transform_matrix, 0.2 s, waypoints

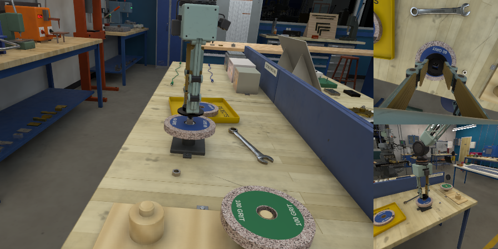R 549 -640 140, -1 0 -100, -99 -17 1, 45. Base. Camera -151 -644 358, 92 2 -38, 4 -100 6
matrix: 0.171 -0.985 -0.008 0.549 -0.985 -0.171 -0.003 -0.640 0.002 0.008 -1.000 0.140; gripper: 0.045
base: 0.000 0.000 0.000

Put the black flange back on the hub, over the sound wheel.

matrix: 0.171 -0.985 -0.002 0.548 -0.985 -0.171 0.000 -0.641 0.000 0.002 -1.000 0.142; gripper: 0.025
